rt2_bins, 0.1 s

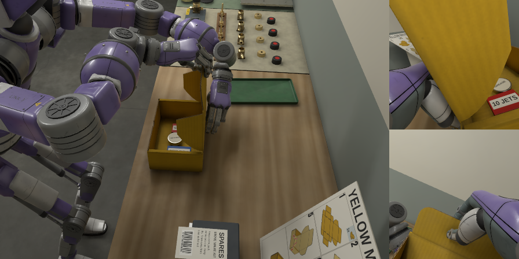R 557 22 278, 55 26 -80, 82 1 57, 0, tips 16 39 124, 21 54 125, 4 53 124, -13 51 122. L 582 42 52, -18 -28 -94, -14 96 -26, 60, tips 15 -10 124, 23 -85 125, 6 -84 125, -10 -40 66. Base. Camera 589 -738 813, -5 70 -71, 100 8 1

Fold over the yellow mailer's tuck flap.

0 124 128 127 128 117 128 255 128 128 128 128 127 128 128 128 128 128 126 127 128 128 128 128 128 128 95 128 128 128 128 128 128 128 128 128 128 128 128 128 128 128
